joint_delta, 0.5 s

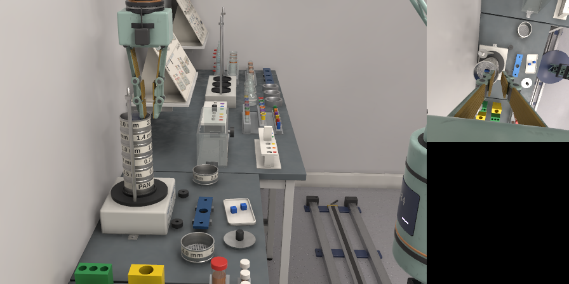R joints 2 33 100 0 47 88, 799 -33 313, 0 0 -100, -100 0 0, 21. Torso joints 150. Camera 595 1161 703, 3 -93 -37, -100 -4 0

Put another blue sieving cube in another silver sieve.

R506451602500449494500
